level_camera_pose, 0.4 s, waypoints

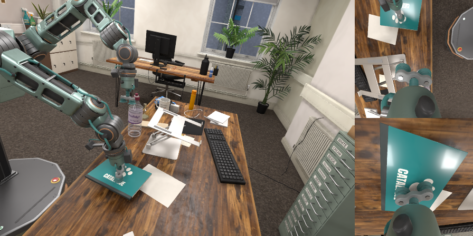R -122 503 496, 19 98 1, -9 1 100, 0. L -157 322 715, 8 98 -18, -85 16 50, 40. Camera 1191, 7 45 89, 99 -15 0
R469626374519598501491501600000 L461581429508598482415516550040

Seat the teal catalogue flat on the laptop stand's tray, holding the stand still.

R470627378519598507461501592000 L462586423507598481436519574040
